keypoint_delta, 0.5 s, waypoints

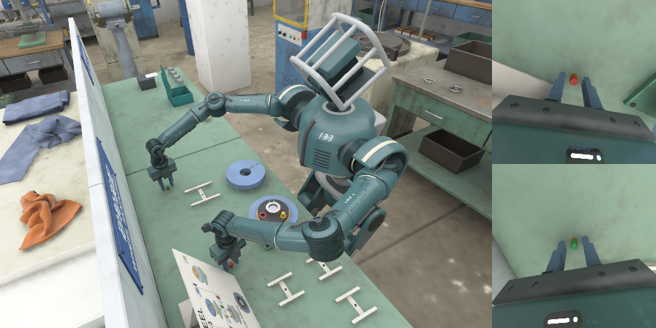R -405 888 956, 0 100 0, 79 0 61, 32. L -108 889 560, 0 100 0, 75 0 66, 32. Base. Camera 912, -4 63 77, 100 6 0

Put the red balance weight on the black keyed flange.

R500500500524500518477501481 L500500500476500480522500521 B500500500
